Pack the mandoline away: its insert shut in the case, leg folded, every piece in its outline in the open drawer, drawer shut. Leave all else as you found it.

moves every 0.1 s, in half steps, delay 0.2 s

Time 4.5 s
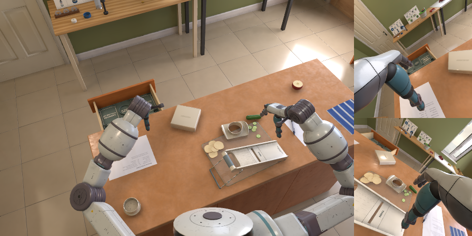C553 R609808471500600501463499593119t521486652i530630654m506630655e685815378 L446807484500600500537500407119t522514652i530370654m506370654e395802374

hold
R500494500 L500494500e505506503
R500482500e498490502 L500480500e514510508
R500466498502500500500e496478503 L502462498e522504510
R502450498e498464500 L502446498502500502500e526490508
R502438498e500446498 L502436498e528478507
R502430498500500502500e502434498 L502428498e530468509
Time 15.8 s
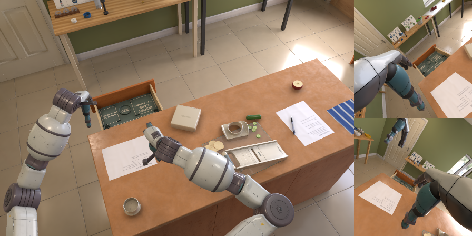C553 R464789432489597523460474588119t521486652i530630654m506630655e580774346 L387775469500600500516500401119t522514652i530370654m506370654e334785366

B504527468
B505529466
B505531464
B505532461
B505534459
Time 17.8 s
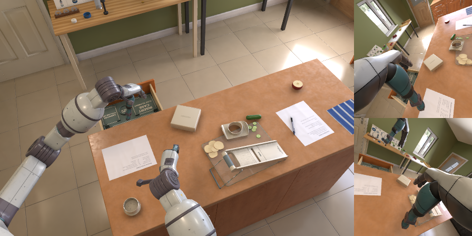C553 R485789402505597525518474595119t521486652i530630654m506630655e533774266 L443774476500600500457500410119t522514652i530370654m506370654e341785421

B507542449
B507542450
B507542451
B507541452
B507539453
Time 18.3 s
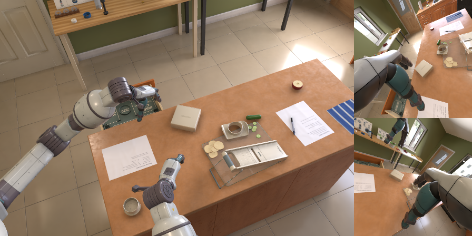C553 R488789391509597524535474590119t521486652i530630654m506630655e510774249 L459774471500600500441500419119t522514652i530370654m506370654e349784435

B507538454
B506537455
B506537457
B506535459
B505533461
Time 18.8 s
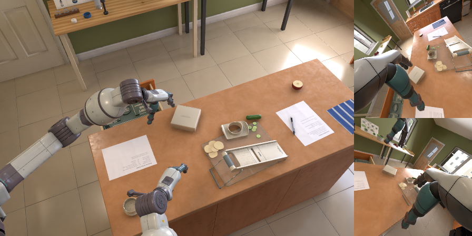C553 R488789381513597522549474583119t521486652i530630654m506630655e487774237 L474775465500600500429500430119t522514652i530370654m506370654e359785447

B505531462
B505530464
B505529466
B504527469
B503524471
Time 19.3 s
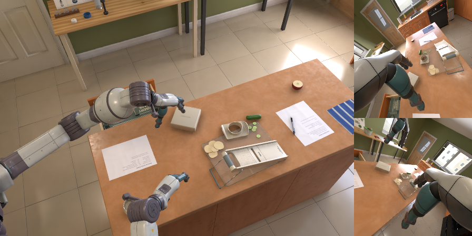C553 R487789373516597520559474576119t521486652i530630654m506630655e466774230 L484775458500600500420500440119t522514652i530370654m506370654e368785456

B503522474
B503520476
B503518479
B502516481
B502514484
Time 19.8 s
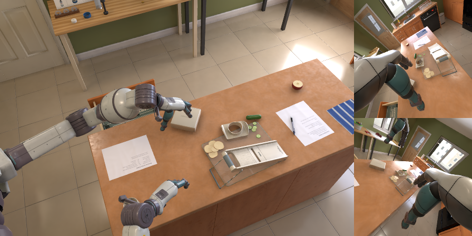C553 R486789367518597519566474570119t521486652i530630654m506630655e451774227 L491774452500600500415500448119t522514652i530370654m506370654e376785462

B501511487
B501509490
B501506492
B501504495
hold
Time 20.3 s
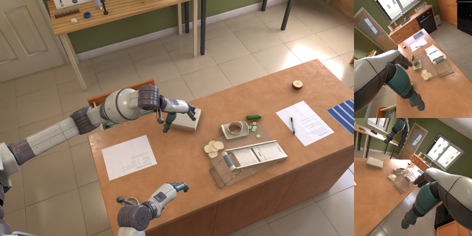C553 R485789365519597518570474567119t521486652i530630654m506630655e442774226 L494775449500600500412500452119t522514652i530370654m506370654e380785464

B500502499
B500503499
B500505499
B500507499
B499510498
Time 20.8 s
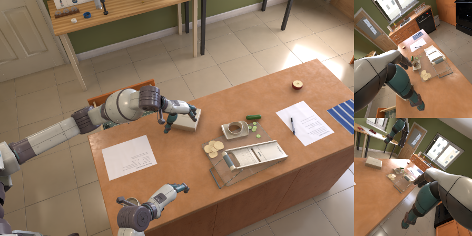C553 R485789364519597518570474566119t521486652i530630654m506630655e441774226 L495775449500600500412500453119t522514652i530370654m506370654e381785465

B499512498
B500514498
B500516498
B500518497
B499520496
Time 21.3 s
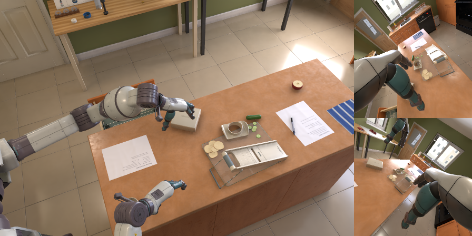C553 R482789368519597518571474566119t521486652i530630654m506630655e438774230 L492774453500600500412500453119t522514652i530370654m506370654e379785469

B499522496
B499524496
B500525496
B500527495
B500529495
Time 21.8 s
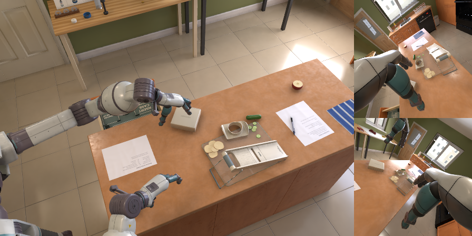C553 R477789375519597517571474565119t521486652i530630654m506630655e431774237 L488774459500600500411500454119t522514652i530370654m506370654e375785477

B499531494
B499532494
B499534494
B499535494
B499536494
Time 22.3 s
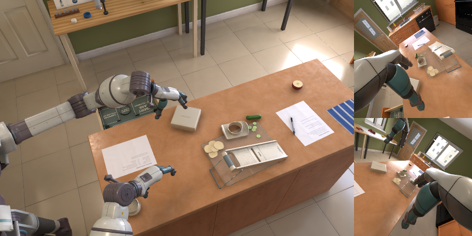C553 R471789385519597517573474564119t521486652i530630654m506630655e422774248 L483775469500600500410500456119t522514652i530370654m506370654e370785489

B499537494
B500539493
B500540493
B499541493
B499541493
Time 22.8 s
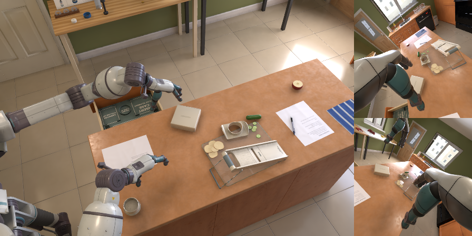C553 R462789398520597517574474562119t521486652i530630654m506630655e411774261 L477775482500600500409500458119t522514652i530370654m506370654e365785503

B499542492
B499543492
B499543493
B499543493
B499544493
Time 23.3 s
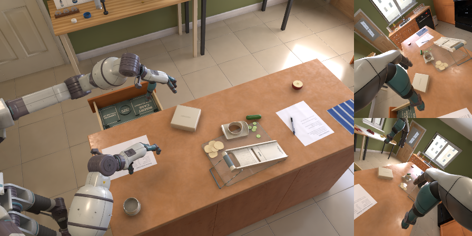C553 R453789412520597516576474560119t521486652i530630654m506630655e398774277 L470775496500600500408500460119t522514652i530370654m506370654e359785520

B499544492
B499544492
B499544492
B499544493
B499544493
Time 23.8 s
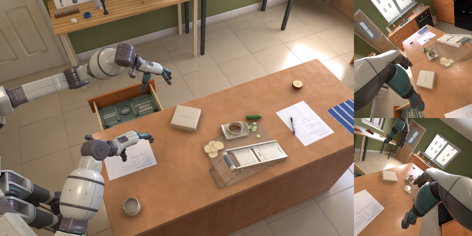C553 R444789428521597515577474558119t521486652i530630654m506630655e386774294 L463775511500600500407500463119t522514652i530370654m506370654e352785538

B499543492
B499543492
B500542493
B500541493
B499540493
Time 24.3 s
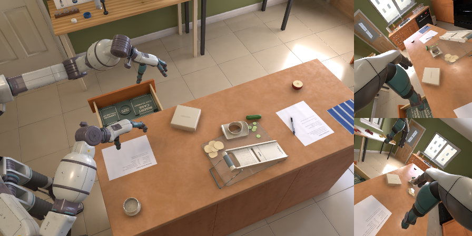C553 R436789444521597515579474556119t521486652i530630654m506630655e374774311 L457775526500600500406500465119t522514652i530370654m506370654e347785556

B499540493
B499539493
B499537493
B499536494
B499535494
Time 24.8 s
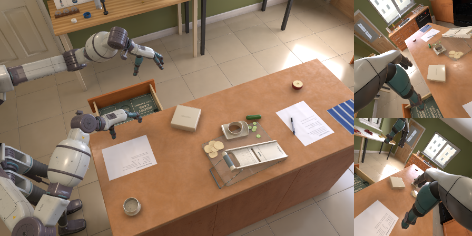C553 R428789458521597514580474554119t521486652i530630654m506630655e363774328 L452775540500600500405500468119t522514652i530370654m506370654e342785573

B499534494
B499532494
B500530495
B500529495
B500527496
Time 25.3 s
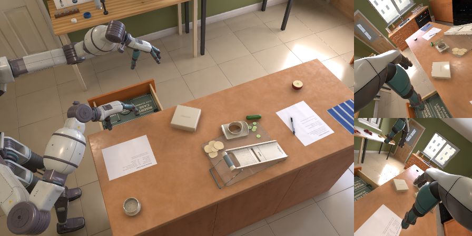C553 R422789470522597514581474552119t521486652i530630654m506630655e354774342 L447775552500600500405500470119t522514652i530370654m506370654e339785587

B499525496
B499523496
B499522496
B500520496
B500518497
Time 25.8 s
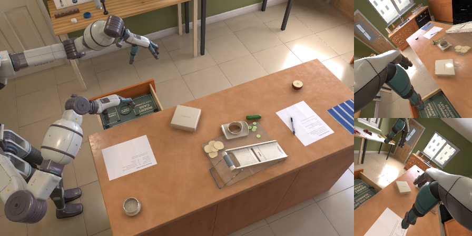C553 R418789480522597513582474551119t521486652i530630654m506630655e348774353 L444775561500600500404500471119t522514652i530370654m506370654e336785599

B500516497
B499514498
B499511498
B500509499
B500507499
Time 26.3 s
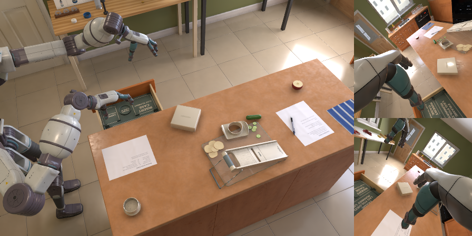C553 R416789486522597513583474550119t521486652i530630654m506630655e343774360 L443775567500600500404500472119t522514652i530370654m506370654e334785606

B500505499
hold
hold
B500502498
B500504496
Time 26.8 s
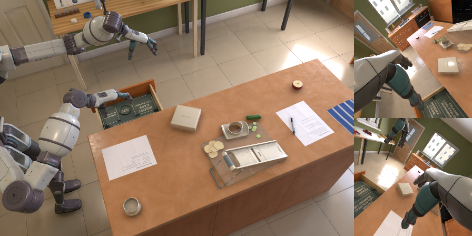C553 R415789488522597513583474550119t521486652i530630654m506630655e342774363 L442775569500600500404500472119t522514652i530370654m506370654e334785609

B499506494
B499508493
B499510490
B500513488
B500514486
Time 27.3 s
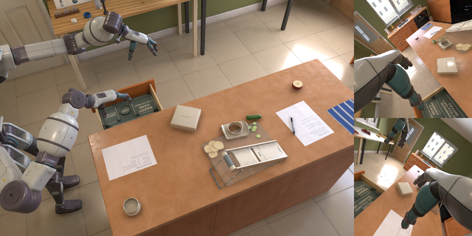C553 R413789487522597513584474548119t521486652i530630654m506630655e339774363 L442775568500600500403500474119t522514652i530370654m506370654e335785609

B499516485
B499518483
B499520481
B499522478
B499524477
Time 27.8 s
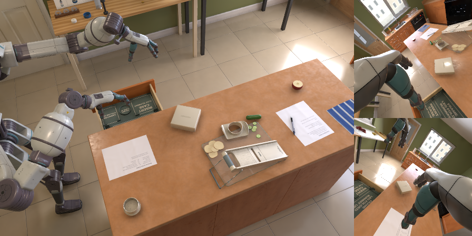C553 R410789486523597512586474544119t521486652i530630654m506630655e330774365 L443775564500600500402500479119t522514652i530370654m506370654e338785612

B499525475
B499527474
B498528472
B498530471
B499532469
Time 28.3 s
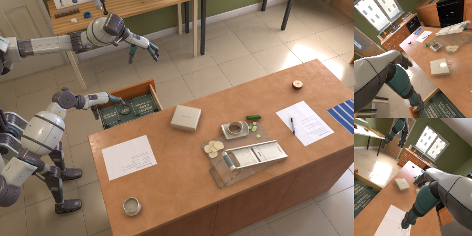C553 R405789483524597510589474536119t521486652i530630654m506630655e315774370 L444775559500600500401500487119t522514652i530370654m506370654e343785615

B499534468
B499535467
B498536466
B499537464
B499538462
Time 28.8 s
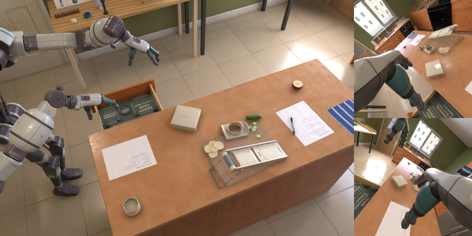C553 R397789481525597507593474526119t521486652i530630654m506630655e296774378 L444775552500600500400500499119t522514652i530370654m506370654e350785618

B499539462
B498540461
B498541461
B499541459
B499542459
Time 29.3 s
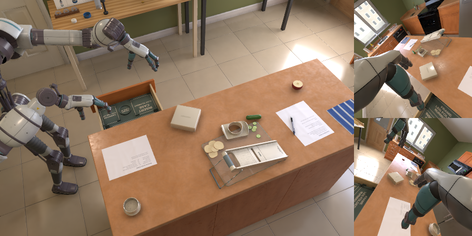C553 R387789479526597504596474514119t521486652i530630654m506630655e274774390 L444775543500600500401500512119t522514652i530370654m506370654e359785622

B499543458
B498544458
B499544458
B499544457
B499544457
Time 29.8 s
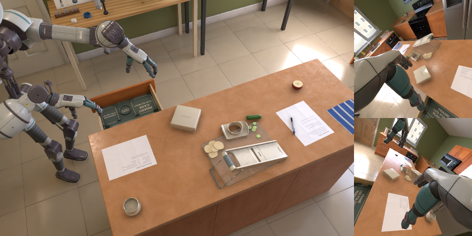C553 R377789478526597500597474500119t521486652i530630654m506630655e252774407 L442775533500600500403500526119t522514652i530370654m506370654e369785624

B498544457
B498544457
B499544457
B499544457
B499544458
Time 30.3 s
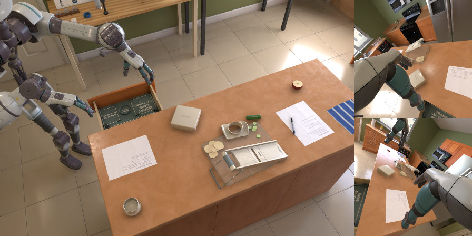C553 R366789480525597496595474485119t521486652i530630654m506630655e231774428 L438775524500600500409500540119t522514652i530370654m506370654e380785624

B498543459
B498542459
B499542459
B499542460
B499541461
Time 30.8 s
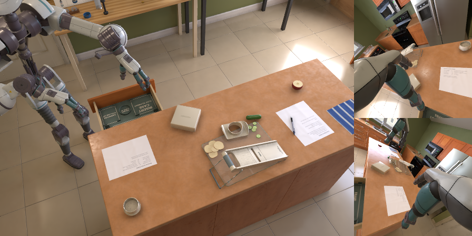C553 R356789483525597492592474471119t521486652i530630654m506630655e215774451 L434775516500600500415500553119t522514652i530370654m506370654e391785623

B498539462
B499538462
B499537463
B499536465
B498535466
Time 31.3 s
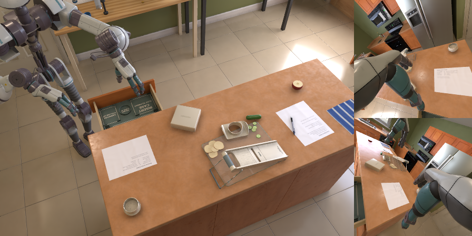C553 R347789486523597489587474459119t521486652i530630654m506630655e203774475 L429775509500600500423500564119t522514652i530370654m506370654e401785621

B498534468
B499533469
B499531470
B499529471
B499528473
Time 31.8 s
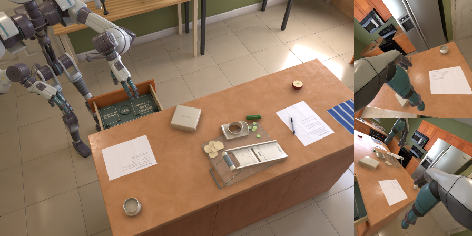C553 R339789491522597486582474449119t521486652i530630654m506630655e195774496 L424774503500600500431500573119t522514652i530370654m506370654e409785618

B499526475
B499524476
B498522478
B498521480
B499519482
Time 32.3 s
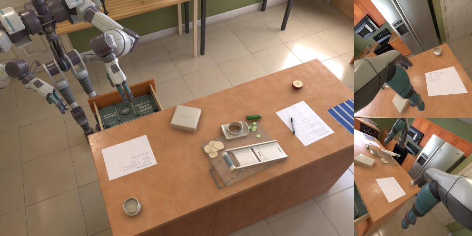C553 R334789494521597484577474442119t521486652i530630654m506630655e191774513 L419775499500600500438500579119t522514652i530370654m506370654e415785614

B500517484
B499515486
B499513488
B499511489
B500508491
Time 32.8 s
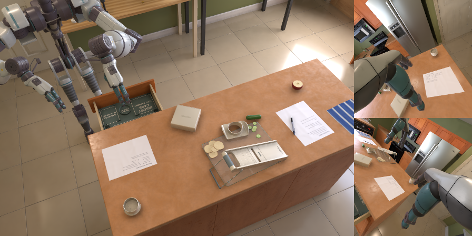C553 R331789497520597483574474437119t521486652i530630654m506630655e189774525 L416775497500600500443500582119t522514652i530370654m506370654e419785612

B500506493
B500505496
hold
B500501499
B500502499
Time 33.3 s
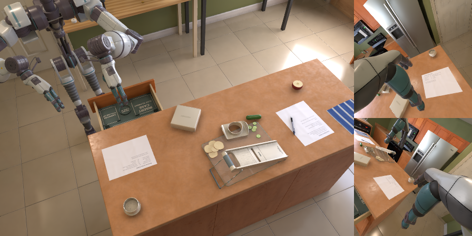C553 R329789498519597483572474436119t521486652i530630654m506630655e188774531 L415775496500600500445500584119t522514652i530370654m506370654e421785611

B500504499
B501507499
B501509499
B501512499
B501514499
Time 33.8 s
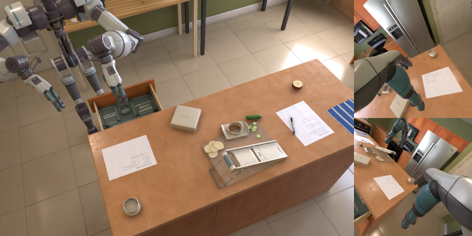C553 R330789499519597483572474435119t521486652i530630654m506630655e189774532 L415774496500600500445500584119t522514652i530370654m506370654e422785611

B502516498
B502518498
B503520498
B503522498
B503524497
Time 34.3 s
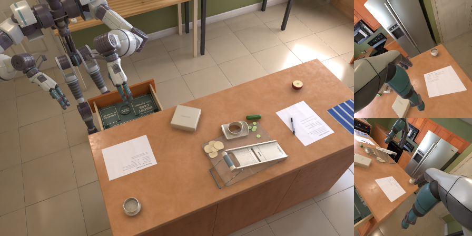C553 R337789502519597483572474435119t521486652i530630654m506630655e195774536 L422774499500600500446500584119t522514652i530370654m506370654e428785614

B503526497
B503528497
B504530496
B504531496
B504533496
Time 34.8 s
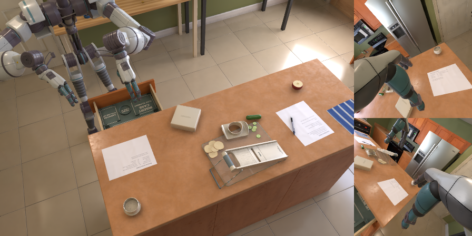C553 R347789508519597483571474434119t521486652i530630654m506630655e205774542 L432775504500600500447500585119t522514652i530370654m506370654e439785618

B504535496
B504536496
B505537496
B505538496
B505540495
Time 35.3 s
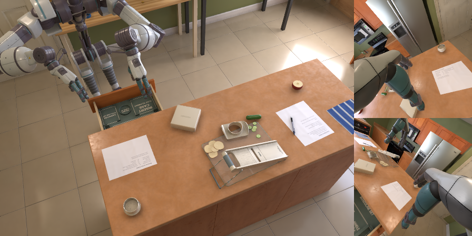C553 R360789515519597482570474433119t521486652i530630654m506630655e218774551 L445775510500600500448500585119t522514652i530370654m506370654e454785624

B505541495
B505541495
B505542496
B505543495
B505543495
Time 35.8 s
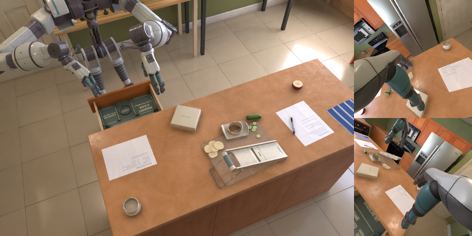C553 R376789522518597482569474432119t521486652i530630654m506630655e235774561 L461775516500600500449500586119t522514652i530370654m506370654e471785630

B505543495
B505544495
B506544495
B506544495
B505544495
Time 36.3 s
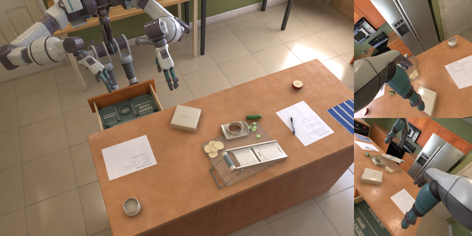C553 R393789531518597482568474431119t521486652i530630654m506630655e252774572 L478775523500600500451500587119t522514652i530370654m506370654e490785637

B505543495
B505543495
B505542495
B505542495
B505541496
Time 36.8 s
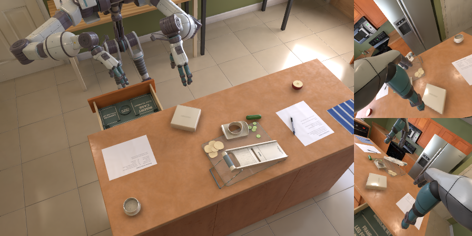C553 R410789539518597481566474430119t521486652i530630654m506630655e271774582 L495774530500600500452500588119t522514652i530370654m506370654e509785643

B505540496
B505539496
B505538495
B505537495
B504535496
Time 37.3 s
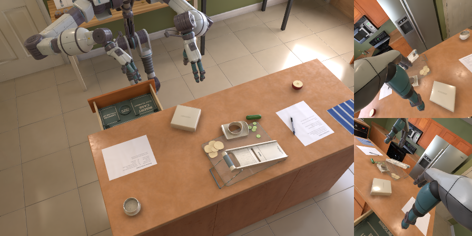C553 R427789546517597481565474429119t521486652i530630654m506630655e288774591 L511775535500600500454500589119t522514652i530370654m506370654e527785649

B504534497
B504532497
B504531496
B503529496
B503527497
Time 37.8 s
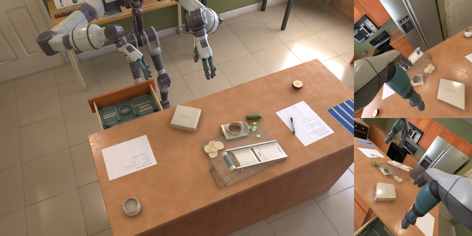C553 R441789552517597481564474428119t521486652i530630654m506630655e303774599 L525775540500600500455500589119t522514652i530370654m506370654e543785653

B503525497
B503523497
B503521497
B502519498
B502517499
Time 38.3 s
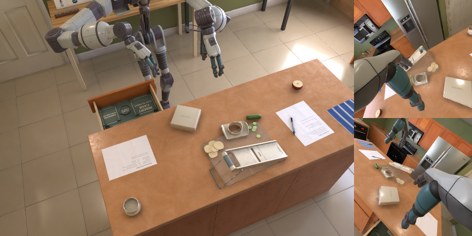C553 R451789556517597481564474427119t521486652i530630654m506630655e314774605 L535775543500600500456500590119t522514652i530370654m506370654e555785656

B502515499
B502512499
B501510498
B500508499
B500506499
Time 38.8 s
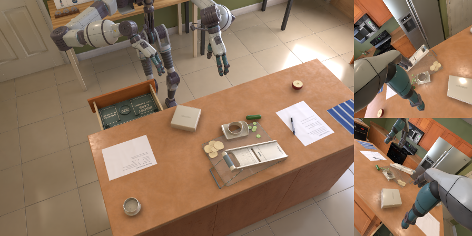C553 R458789559517597480563474427119t521486652i530630654m506630655e321774609 L542775545500600500456500590119t522514652i530370654m506370654e562785658

hold
B501501500
B503503500
B507506500
B511510500
